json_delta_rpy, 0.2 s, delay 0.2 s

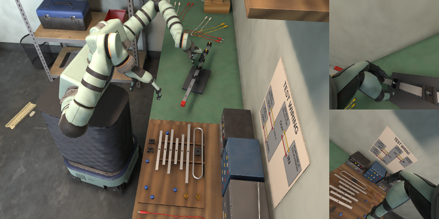R 483 -264 455, 0 0 -100, 100 0 0, 81, tips 13 -10 103, 18 89 104, 3 90 105. L 553 323 140, 3 1 -100, -64 -77 -3, 30, tips 12 -18 104, 18 -61 105, 3 -61 105. Base. Camera 750 -877 1134, -20 62 -76, 95 30 -1

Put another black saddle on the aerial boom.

{"right": {"position": {"x": 0.1, "y": -0.3, "z": -0.1}}, "left": {"position": {"x": -5.4, "y": -34.5, "z": -0.1}, "rotation": {"roll": 0.3, "pitch": 0.2, "yaw": -8.1}, "grip": 0.38}}
